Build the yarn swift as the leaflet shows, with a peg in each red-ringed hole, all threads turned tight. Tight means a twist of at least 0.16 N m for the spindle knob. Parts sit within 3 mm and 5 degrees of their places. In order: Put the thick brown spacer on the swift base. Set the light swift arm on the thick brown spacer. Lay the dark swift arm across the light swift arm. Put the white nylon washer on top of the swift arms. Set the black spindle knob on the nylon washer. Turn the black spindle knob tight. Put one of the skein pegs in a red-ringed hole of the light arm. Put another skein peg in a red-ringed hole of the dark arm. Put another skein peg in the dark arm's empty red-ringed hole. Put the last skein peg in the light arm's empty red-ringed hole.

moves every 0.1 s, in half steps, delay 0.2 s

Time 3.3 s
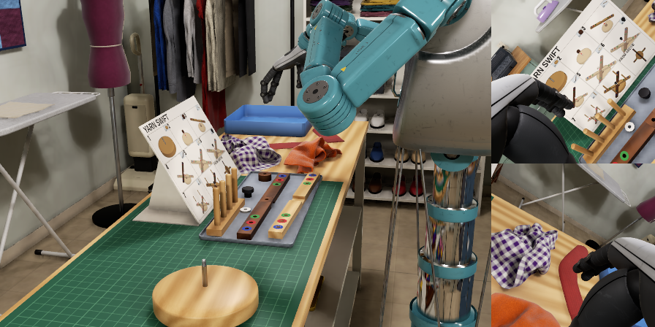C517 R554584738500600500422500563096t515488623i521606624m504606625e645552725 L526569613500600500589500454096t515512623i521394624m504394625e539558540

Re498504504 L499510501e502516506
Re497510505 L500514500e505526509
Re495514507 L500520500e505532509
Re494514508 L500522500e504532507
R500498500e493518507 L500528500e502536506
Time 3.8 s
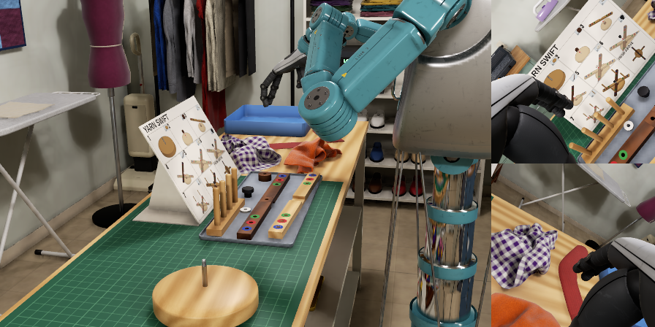C517 R554584738500600500422500563096t515488623i521606624m504606625e645553726 L526572613500600500589500454096t515512623i521394624m504394625e540563540

Re491522508 L500530500e502538506
Re491524508 L500536500e502542509
Re490526509 L500538500e502546509
Re488526511 L500540500e502550509
Re487528512 L500542500e501550507
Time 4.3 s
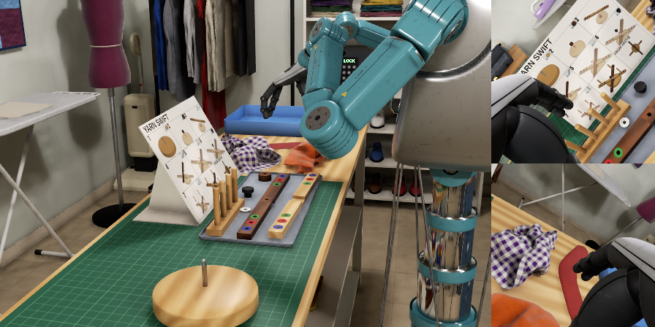C517 R554583738500600500422500563096t515488623i521606624m504606625e643558728 L526580613500600500589500454096t515512623i521394624m504394625e541571541

Re485528510 L500544500e501552507
Re485528510 L500544500e501552507
Re482528510 L500546500e500550506
Re482530510 L500546500e494544502
Re482528510 L500546500e489538499
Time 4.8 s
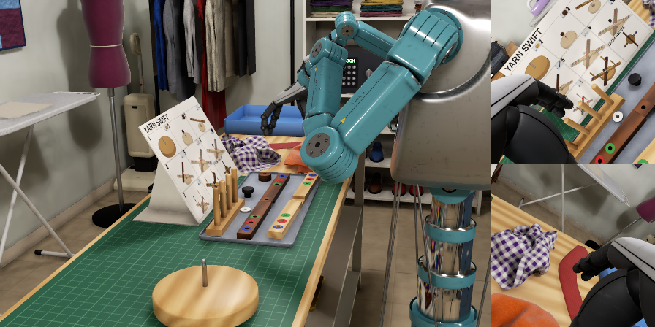C517 R554583738500600500422500563096t515488623i521606624m504606625e639567731 L526593613500600500589500454096t515512623i521394624m504394625e541587543

Re480528510 L500542500e485536498
Re480528510 L499540501e483534499
Re480526510 L499540501499500499500e483534502
Re481524509 L499540501e489534502
Re483520507 L497538503499500499500e493534501
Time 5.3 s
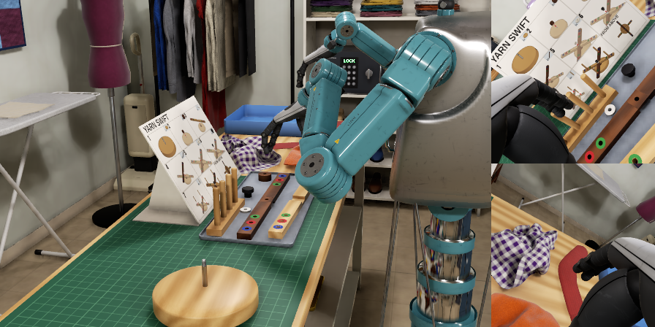C517 R554583738500600500422500563096t515488623i521606624m504606625e634574734 L526604613500600500589499454096t515512623i521394624m504394625e538597543

R500502500e484518506 L499536501e496532501
Re487516506 L499532501500500497500e499528501
Re488512505 L497526500e499524501
L499520501499500499500e499518501
R500502500 L500516500e500512500
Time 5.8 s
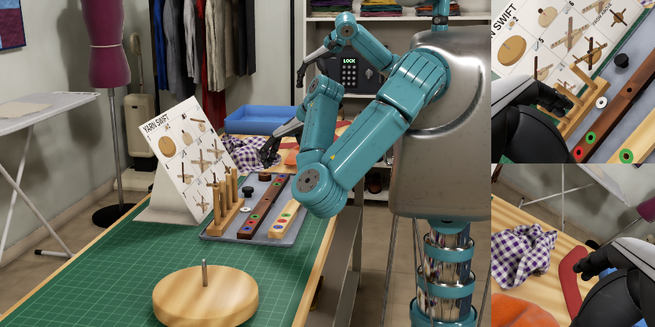C517 R554583738500600500422500563096t515488623i521606624m504606625e630579736 L525613614502600499589498454096t515512623i521394624m504394625e537605543

hold
hold
hold
L500502503
L500504508500504497500
L502508523499510496500
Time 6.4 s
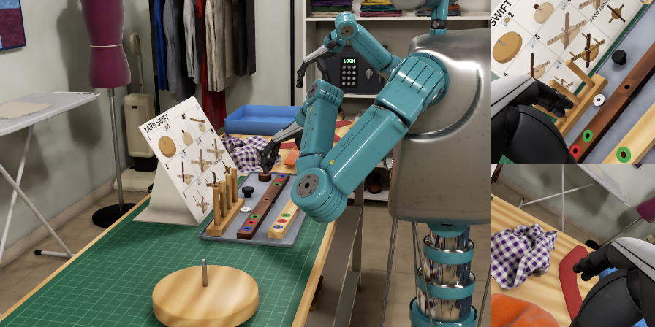C517 R554583738500600500422500563096t515488623i521606624m504606625e630580736 L525615614502600498589497454096t515512623i521394624m504394625e537607543

L502510538498516494500e487496525
L504514555498520491500e481492533
L506518570499526490500e481488541
L511520584499532487500e477486550
L513520593499536487500e475480559
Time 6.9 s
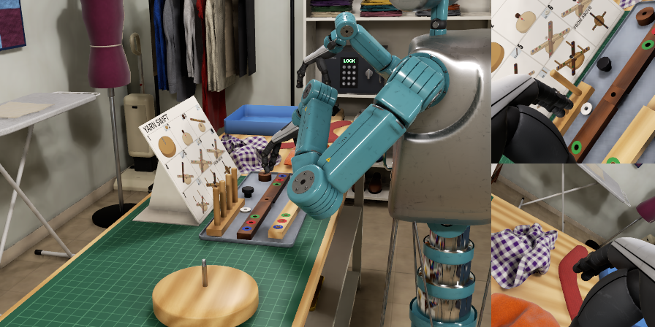C517 R554584738500600500422500563096t515488623i521606624m504606625e630580736 L526618623507600496582492443096t515512623i521394624m504394625e533605551

L517520600498538486500e475472565
L521518605498540486500e475464571
L522516606501540486500e474458574
L519516606502538487500e476452575
L515512604502534490500e480444577
